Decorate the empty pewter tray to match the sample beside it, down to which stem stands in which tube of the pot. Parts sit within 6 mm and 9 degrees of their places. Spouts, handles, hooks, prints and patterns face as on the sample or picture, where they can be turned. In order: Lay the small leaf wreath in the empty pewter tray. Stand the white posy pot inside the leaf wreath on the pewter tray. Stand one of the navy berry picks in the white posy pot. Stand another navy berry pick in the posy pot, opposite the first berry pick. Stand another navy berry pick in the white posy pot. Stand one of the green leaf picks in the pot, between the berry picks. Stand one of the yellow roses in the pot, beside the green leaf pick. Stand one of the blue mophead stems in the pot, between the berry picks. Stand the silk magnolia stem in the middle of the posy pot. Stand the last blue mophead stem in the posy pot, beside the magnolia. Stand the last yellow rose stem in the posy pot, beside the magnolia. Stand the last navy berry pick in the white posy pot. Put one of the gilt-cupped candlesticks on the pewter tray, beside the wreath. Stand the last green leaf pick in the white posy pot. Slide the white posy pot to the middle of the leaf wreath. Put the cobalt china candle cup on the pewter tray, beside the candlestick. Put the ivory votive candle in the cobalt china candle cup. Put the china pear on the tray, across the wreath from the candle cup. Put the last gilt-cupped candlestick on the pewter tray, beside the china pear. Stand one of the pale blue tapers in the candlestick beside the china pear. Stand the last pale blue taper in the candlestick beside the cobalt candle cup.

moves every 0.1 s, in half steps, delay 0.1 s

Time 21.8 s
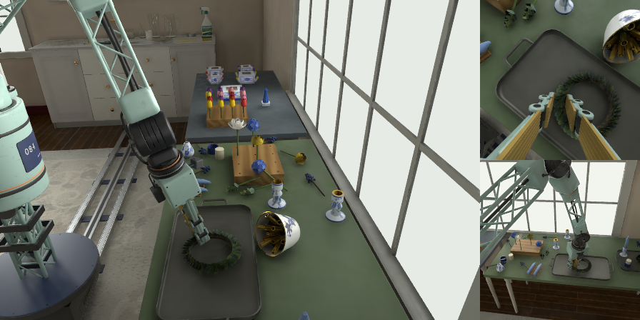C528 R469664448522597514553500415029e403478466

hold
R500500500
hold
hold
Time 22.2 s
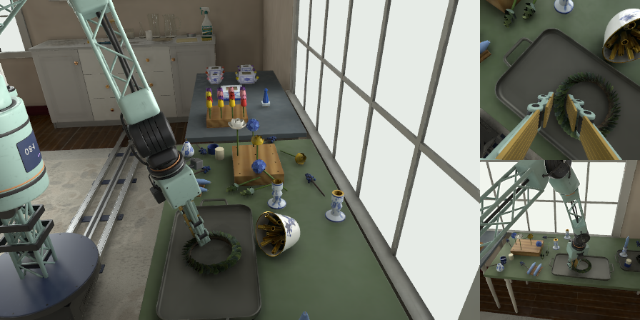C528 R469664448522597514553500415046e403478466

hold
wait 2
R498488498
R494476497
R491462495
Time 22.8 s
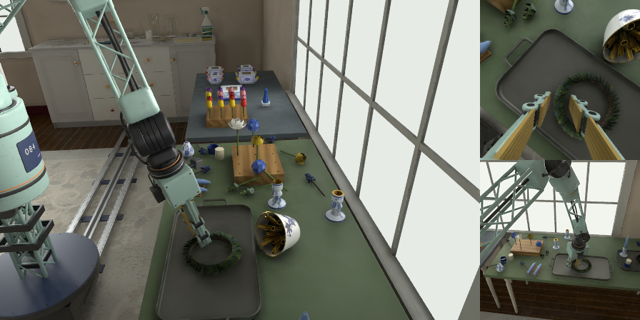C528 R469662448522597514553500415047e402476466

R491456493
R499450488
R510450485502500498529
R536456478505498493500
